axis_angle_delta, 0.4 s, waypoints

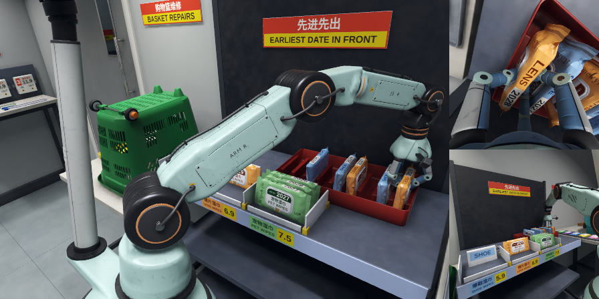R 562 -320 72, 0 0 -100, -3 100 0, 14, tips 0 -17 144, 11 8 142, -12 8 142. Base. Camera -287 -429 556, 66 62 -43, 65 -75 -8

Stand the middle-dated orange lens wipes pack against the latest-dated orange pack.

position: 0.0 0.0 1.5; gripper: 2.0; thumb: 0.0 0.0 0.1; index: 0.4 0.1 0.3; middle: -0.4 0.1 0.3
base: 0.0 0.0 0.0
